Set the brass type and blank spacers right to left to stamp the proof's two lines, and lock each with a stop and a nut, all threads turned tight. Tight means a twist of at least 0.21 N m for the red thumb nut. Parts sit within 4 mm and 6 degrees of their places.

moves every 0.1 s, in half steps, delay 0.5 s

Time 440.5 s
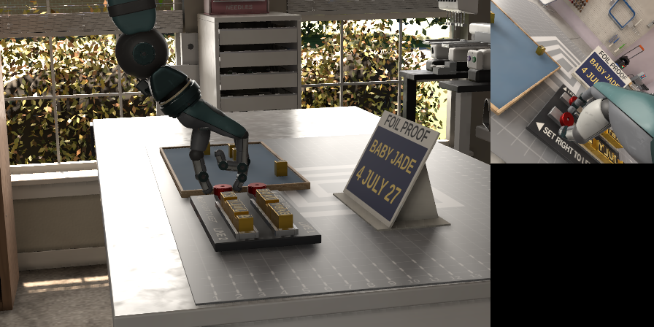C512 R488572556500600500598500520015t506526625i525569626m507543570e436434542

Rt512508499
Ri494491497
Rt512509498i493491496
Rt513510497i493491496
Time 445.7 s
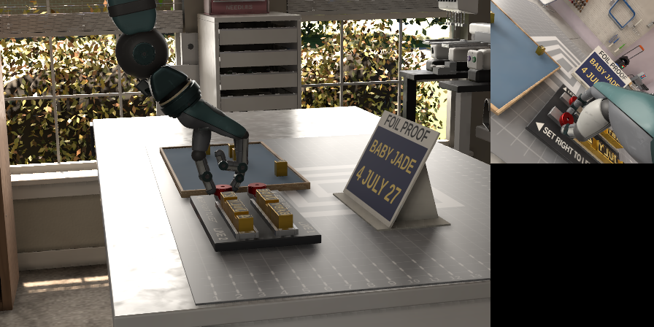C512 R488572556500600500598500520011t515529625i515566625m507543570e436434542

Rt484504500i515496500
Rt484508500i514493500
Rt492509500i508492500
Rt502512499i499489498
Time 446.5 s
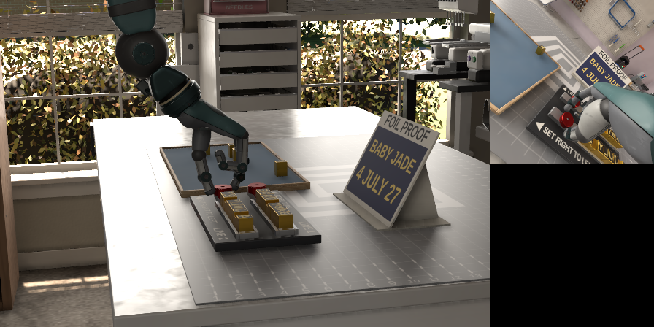C512 R488572556500600500598500520010t499530624i531566626m507543570e436434542

Rt513508498i494491496
Rt513509497i493491496
Rt513510496i492490495
Rt513512496i493489496
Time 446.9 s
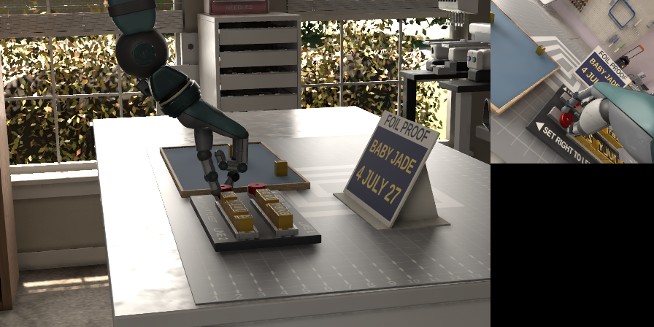C512 R488572556500600500598500520001t501536624i529560625m507543570e436434542

Rt512513496i494488496
Rt511514495
Rt509515495
Rt503498500i498503500
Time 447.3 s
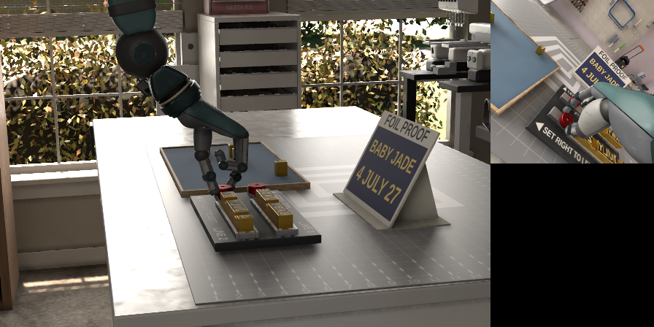C512 R488572556500600500598500520007t506532624i525563626m507543570e436434542

Rt502495500i499506500
Rt499496500i500505500
Rt493498500i507502500
Rt485503500i513497500
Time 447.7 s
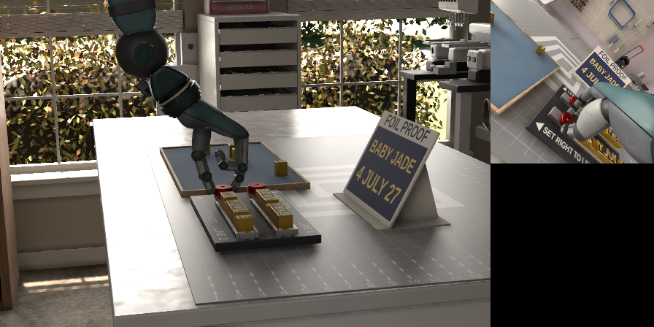C512 R488572556500600500598500520011t516529624i516566625m507543570e436434542

Rt483507500i516493500
Rt488509500i511492500
Rt498510499i502490499
Rt508513498i495487497
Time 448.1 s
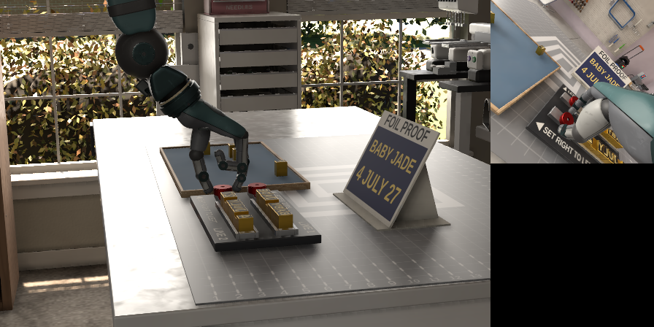C512 R488572556500600500598500520017t515525624i517571626m507543570e436434542

Rt511514498i492486496
Rt512508499i494491497
R500500500t512507499i494491497
Rt513508498i494491496
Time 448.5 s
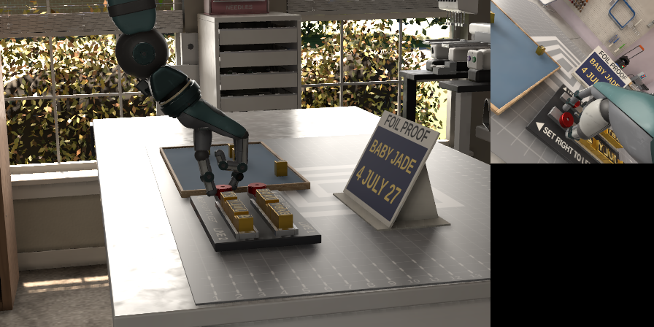C512 R488572556500600500598500520007t498531625i532564626m507543570e436434542

Rt513509498i493491496
Rt513510497i493490496
Rt513511496i493489496
Rt513513495i494488495
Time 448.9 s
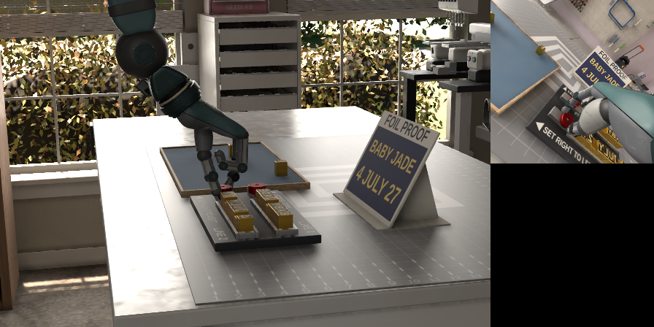C512 R488572556500600500598500520002t502535624i529560625m507543570e436434542

Rt512514495i495487495
Ri497487496
Rt504499500i497502500
Rt502496500i498505500
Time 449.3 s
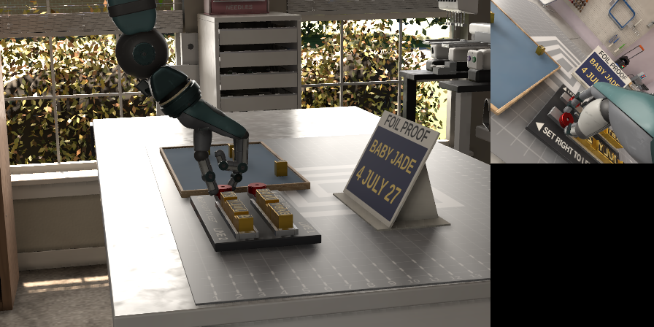C512 R488572556500600500598500520008t507531625i523564626m507543570e436434542

Rt501495500
Rt495497500i504503500
Rt488501500i512499500
Rt483506500i516495500
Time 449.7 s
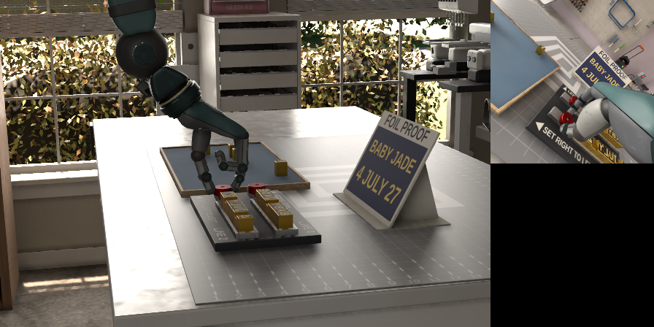C512 R488572556500600500598500520011t516529624i515566625m507543570e436435542

Rt485508500i514492500
Rt494509499i506491499
Rt504512499i497489498
Rt511514498i492486496
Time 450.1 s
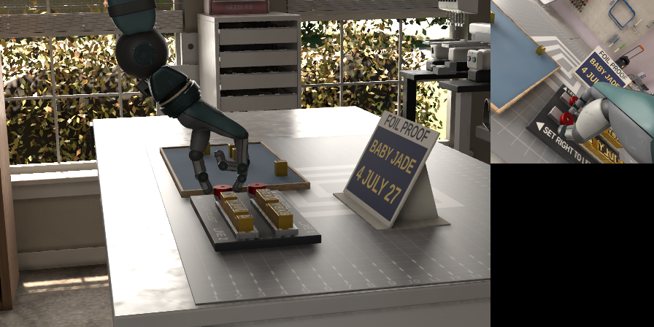C512 R488572556500600500598500520018t514525625i517571625m507543570e436434542

Rt512509499i493490497
Rt512507499
Rt512508499i494491497
Rt512509498i494491497
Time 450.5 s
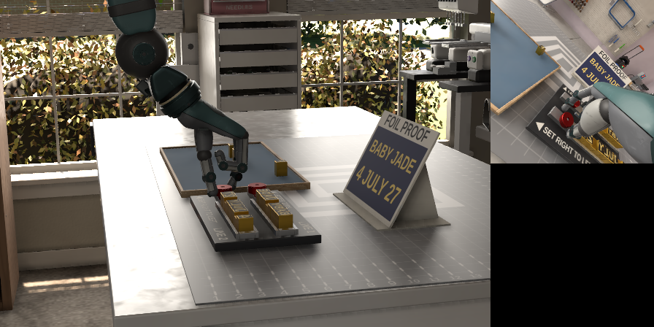C512 R488572556500600500598500520002t500535624i531560625m507543570e436434542

Rt513510497i493490496
Rt513511496i493490496
Rt513512495i493489495
Rt512514495i494488495
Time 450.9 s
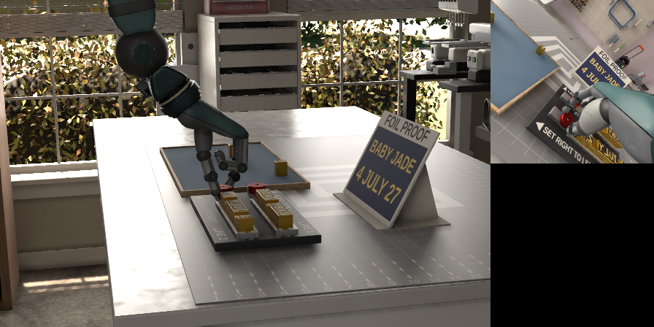C512 R488572556500600500598500520003t503534625i528560625m507543570e436434542

Rt511515495i497487496
Rt504500500i497501500
Rt503497499i499503500
Rt502495500i499505500
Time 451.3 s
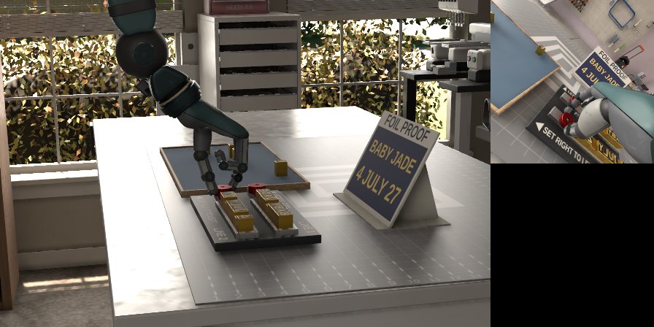C512 R488572556500600500598500520009t509530625i522564626m507543570e436434542

R500500500t498496500i502504500
Rt490499500i508501500
Rt484504500i514496500
Rt484508500i515492500
